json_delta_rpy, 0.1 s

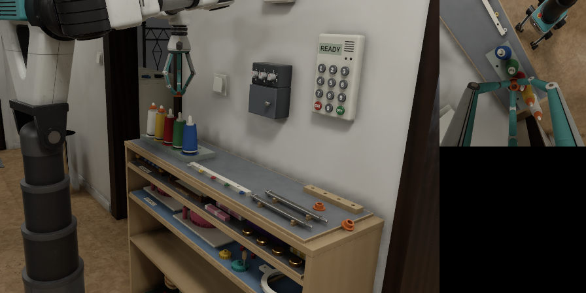R 576 92 244, 0 0 -100, -30 96 0, 17, tips 0 -12 199, 15 9 199, -13 8 199. Base. Camera -459 -1007 477, 73 63 -28, 66 -75 3

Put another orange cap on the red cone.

{"arm": {"position": {"x": 0.6, "y": 10.9, "z": -8.1}, "grip": 0.01}}
